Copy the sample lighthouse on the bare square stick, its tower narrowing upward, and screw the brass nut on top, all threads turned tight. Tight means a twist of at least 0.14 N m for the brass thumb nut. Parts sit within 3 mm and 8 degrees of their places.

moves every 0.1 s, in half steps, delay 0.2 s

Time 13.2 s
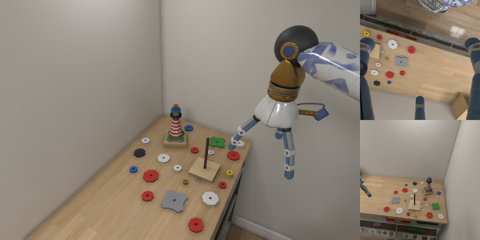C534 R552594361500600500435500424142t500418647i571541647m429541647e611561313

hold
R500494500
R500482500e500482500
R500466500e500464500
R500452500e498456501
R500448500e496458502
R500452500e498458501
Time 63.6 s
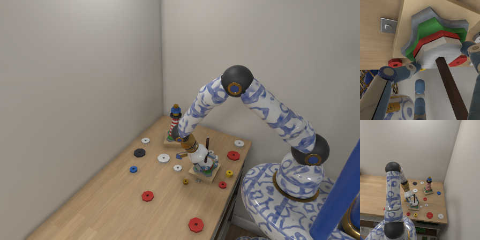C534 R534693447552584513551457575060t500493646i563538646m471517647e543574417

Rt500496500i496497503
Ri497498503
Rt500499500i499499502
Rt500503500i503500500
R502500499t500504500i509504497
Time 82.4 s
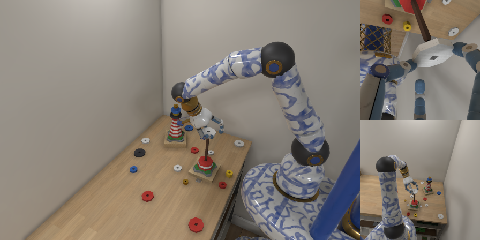C534 R534650450554583516547455576058t500486645i556529646m471517647e563555409

R500518500
R498520501
R500524500
R500536500
R500550500
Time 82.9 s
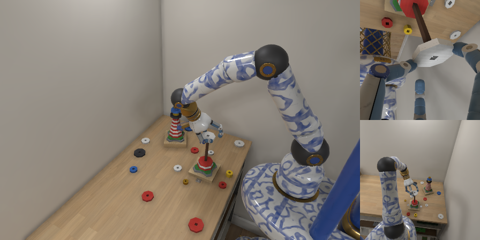C534 R534655450554583516546455576058t500486645i556529646m471517647e560557409

R500572500
R500590500
R500594500
R500588500
R500568500
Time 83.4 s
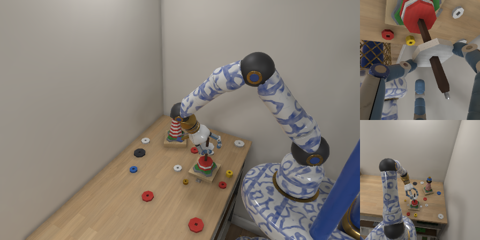C534 R534674450554583516546455576058t500486645i556529646m471517647e549566412

R500546500
R502524499
hold
hold
hold
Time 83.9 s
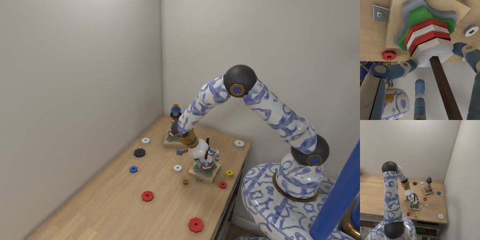C534 R535688450554583516546455576058t500486645i556529646m471517647e544572413

Rt500501500i504503500
Rt500501500
Rt500500499i504502500
Rt500500499i504502500
hold
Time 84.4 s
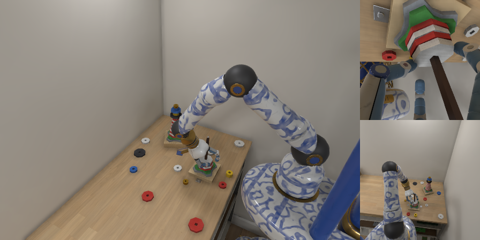C534 R535688450553583516547455576060t500486645i559531646m471517647e544572413

Ri503502500
Rt500501500i503502500
Ri503502500
Ri503502500
Ri503501500
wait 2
R490484494
R479472486e510488497
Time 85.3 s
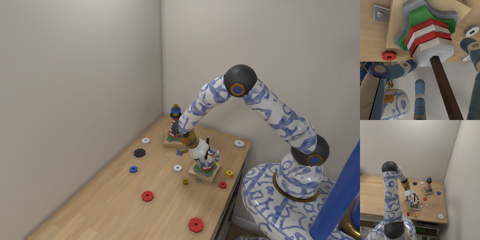C534 R535688450553583516546455576067t500485645i568535646m471517647e544572413

R474474471
R473482456i499502500
R468490429
R465498406i499502500
R469512388500498500500
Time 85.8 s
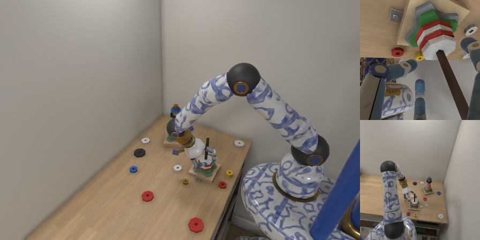C534 R529682442553583516547455576066t500486645i567536646m471517647e545570408

R474524380i499501500
R480534380501496502500
R486542381501496502500i500501500
R487542379498496501500
R483540380498494501500
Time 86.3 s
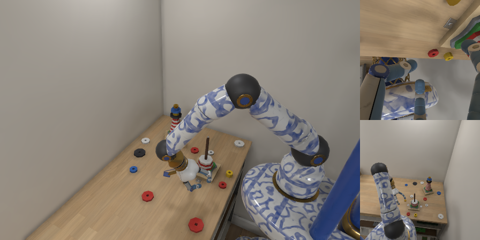C534 R521688410552583519544454577066t500486645i566538646m471517647e540575392

R481532388499496503500
R478524401499498503500
R478516423
R484510447
R492504472
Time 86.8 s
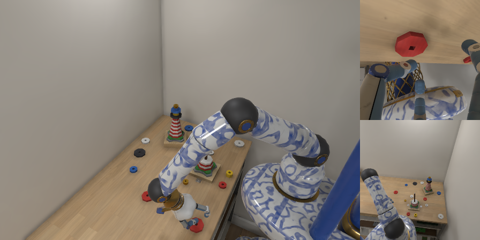C534 R516697380551583521542454579067t500486645i567538646m471517647e537585378

hold
hold
hold
hold
hold
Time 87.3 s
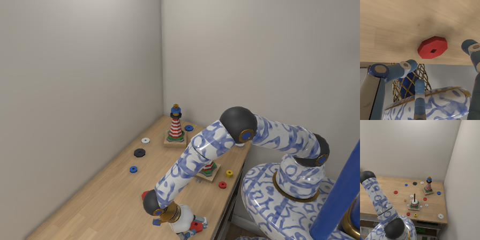C534 R515698375551584520542455579067t500486645i567538646m471517647e537586377

R499498503
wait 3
Rt500506501
hold
Rt500505501
hold
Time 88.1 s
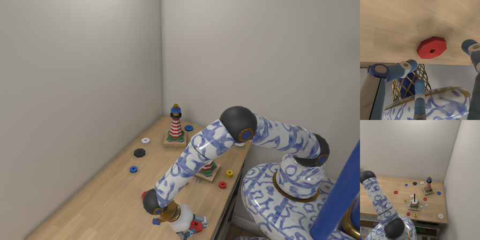C534 R515698375551584520542455579065t500489646i567538646m471517647e537586377

hold
hold
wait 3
R518512504
R534526505e501496502
R529534503501498502500e495506503
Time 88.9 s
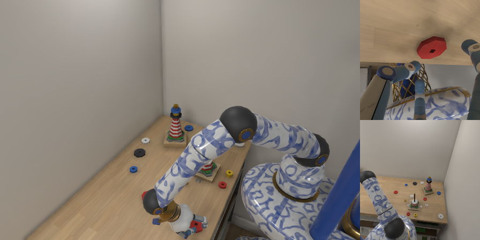C534 R516699376551584520542455579063t500492646i567538646m471517647e537586377

R514532502e493514499
R505520502e496510497
hold
R500500500
hold
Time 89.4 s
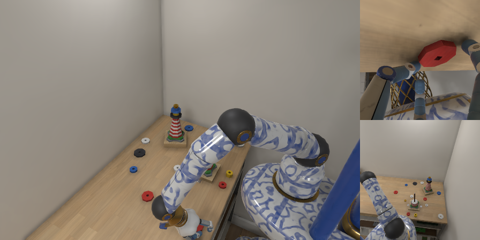C534 R520705376550584521542455579063t500492646i567538646m471517647e536587377

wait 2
Ri494497501
hold
Ri494497501
Ri495497500
Ri496497500
Ri496497500
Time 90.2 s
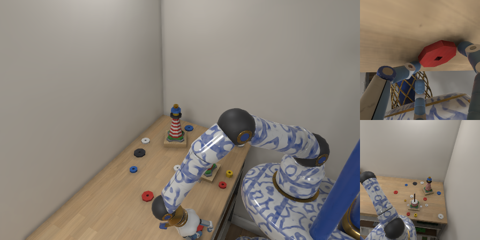C534 R520705376550584521542455579058t500492646i561535647m471517647e536587377

Ri496497500
Ri496498500
Rt500499501i495497500
Ri494497500
Ri494497500
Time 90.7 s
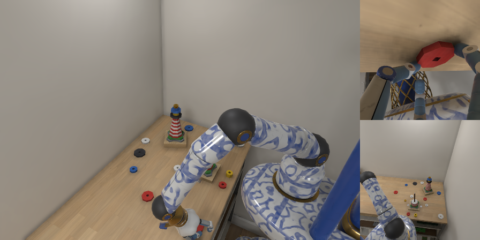C534 R520705376550584521542455579055t500492646i556532647m471517647e536587377

Rt500499501i493496500
R501498502i492495501
R504482507i491493501
R506462517
R509442536t500503498i498498500
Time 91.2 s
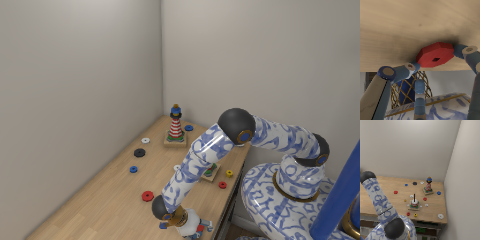C534 R520704376550584521542455579054t500490648i554532647m471517647e536586377

R514428553500502500500t500507496i497498499
R518420570t500509494
R521418579501502497500t500509494i495496500
R521418584501504497500i492494500
R520420586499504498500t500503499i490493501
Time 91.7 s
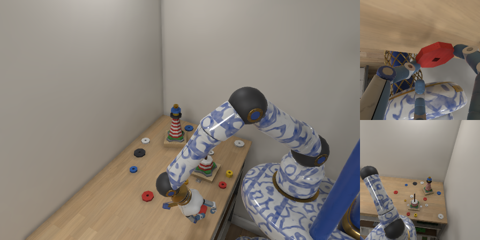C534 R524686390550584520543456579053t500494645i556532646m471517647e546570386

R519420589499504498500
R518422592501506497500
R517424593501504497500
R517426593501504497500
R516430595501504497500
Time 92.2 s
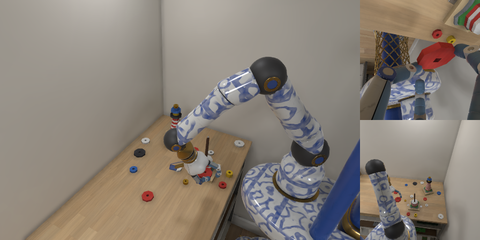C534 R529665414551584517546457577053t500495645i556532646m471517647e559557398

R513434595501504497500
R509446592
R510462585501502497500
R508478568
R505490549
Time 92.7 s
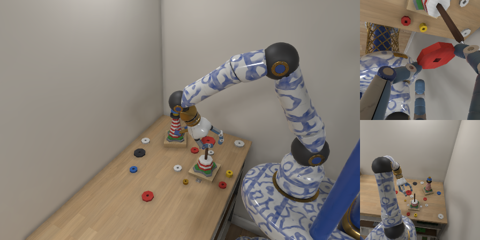C534 R532648439552584515549457576053t500495645i556532646m471517647e565553406

R504498525500500500500
R502500508
hold
R500500500502500499500
hold
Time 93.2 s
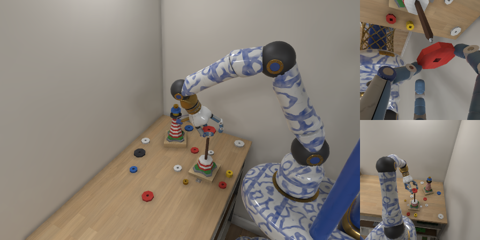C534 R534646448552584514549457576053t500495645i556532646m471517647e565553408

R500502500
R498518501505504504500
R496534502506508508500
R498532501505506504500
R500522500
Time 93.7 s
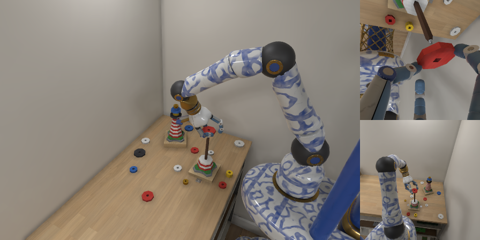C534 R533649448551584515551456573053t500495645i556532646m471517647e564554408

R500518500
R500518500
R500520500
R500524500
R500534500
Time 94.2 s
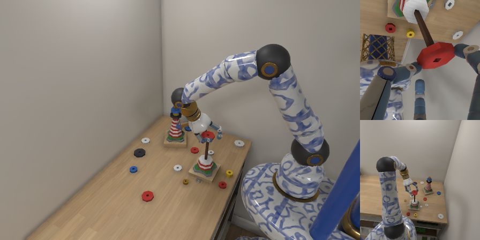C534 R533655448551585515553455572053t500495645i556532646m471517647e561556409

R500546500
R498566501
R500582500
R500586500
R500580500
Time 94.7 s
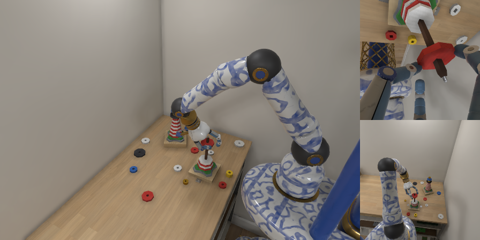C534 R533669448551584515553455572052t500495645i555532646m471517647e553562410

R500564500
R498544501
R500522500
hold
hold
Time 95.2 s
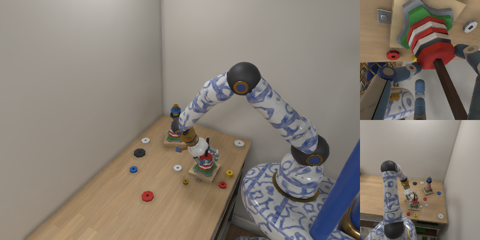C534 R533686448551584515553455572052t500495645i555532646m471517647e545570412

hold
Rt500495504i505503500
Rt500493504
Rt500492504i506504499
Rt500497501i505503500
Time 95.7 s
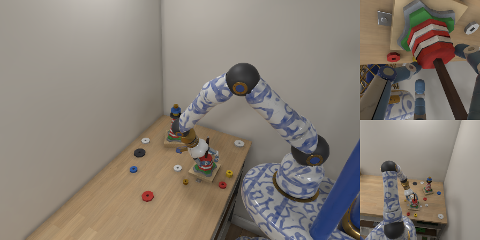C534 R533686448551585515553455572057t500491648i558534646m471517647e545570412

Rt500502499i503501501
Rt500504498
Rt500504498
hold
hold
hold
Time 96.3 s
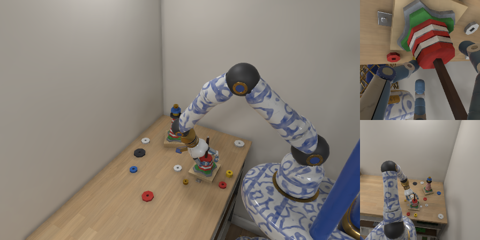C534 R533686448551585515553455572060t500491647i563536647m471517647e545570412

R488486495
R477472490
R464474492
R452482502
R434486521
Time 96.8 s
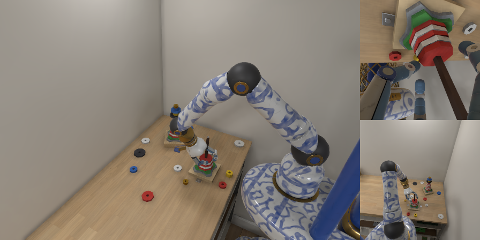C534 R530683447551585515553455572060t500492647i563536647m471517647e545569411

R426488536e473538525
R442490553
R467494567
R503500580
R536504587
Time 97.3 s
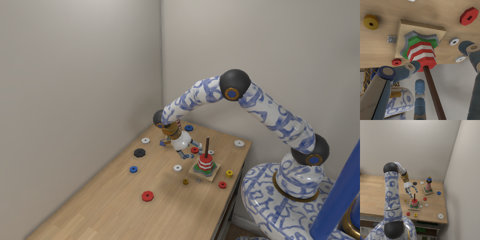C534 R513679456551585515553455572060t500492647i563536647m471517647e539578417

R566510585500502500500
R589516580
R600520572500502500500
R606524562
R611528553500504500500
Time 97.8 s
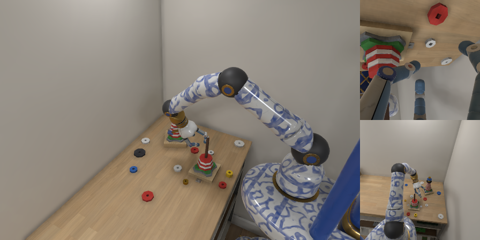C534 R529682479551585514554455572060t500492647i563536647m471517647e544577428

R612530548499504498500
R612532543499502498500e526498541
R612534539501502497500e527502543
R605534533e520506539
R593530528500502500500e517510534
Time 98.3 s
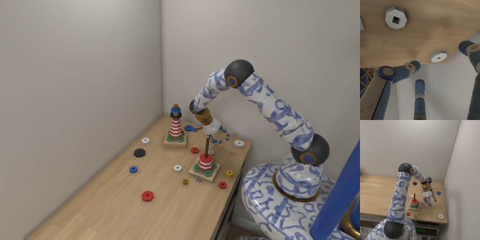C534 R559691493553584512556456570060t500492647i563536647m471517647e551576439

R572522521500502500500e515510528
R550516515
R526508507
hold
hold
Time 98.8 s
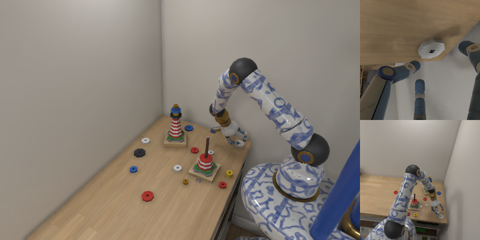C534 R580697499553584511556455569060t500492647i563536647m471517647e555578446

hold
R518514500
R531528500
R525534501
R513532500499500498500
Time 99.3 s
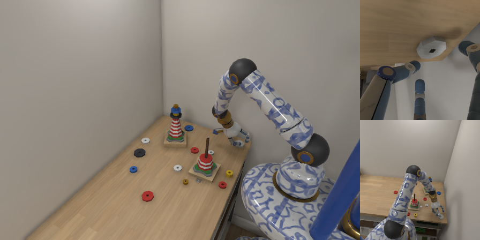C534 R583701499553584511556455569060t500492647i563536647m471517647e554580448

R504520500
hold
hold
Ri495497501
R500500500i492496501
Ri493496501
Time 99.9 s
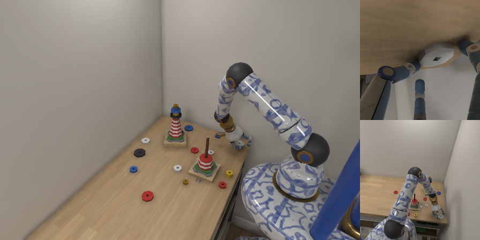C534 R585705499554583511556455570060t500492647i563536647m471517647e553583450

Ri491495501
Ri490494501
Ri490493501
Ri492493500
Ri493493500
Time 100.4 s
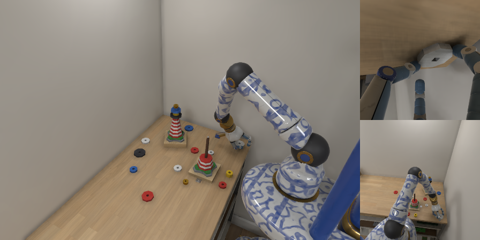C534 R585705499554583511556455569052t500492647i552531648m471517647e553583449

Ri495493500
Ri496494500
Rt500501499i497494499
Rt500502499i497495499
R499498498
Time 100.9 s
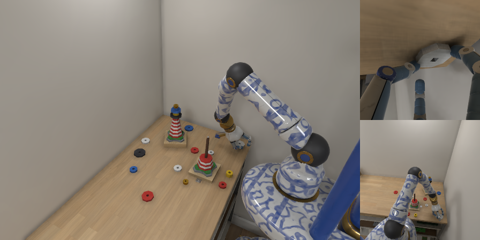C534 R585705499554583511556455569052t500491647i552529647m471517647e553583449

R495480494
R489460488
R477442473
R463430463
R452422451498498501500
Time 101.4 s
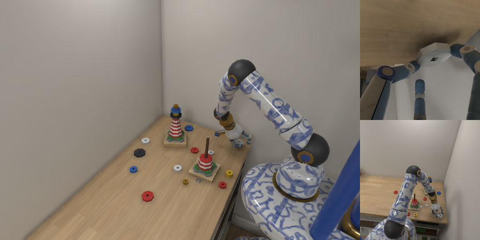C534 R582697496554584511556455570052t500491647i553528647m471517647e554577444

R446418443
R441418438499496498500
R438420437
R436422436499496498500
R436422436497496499500
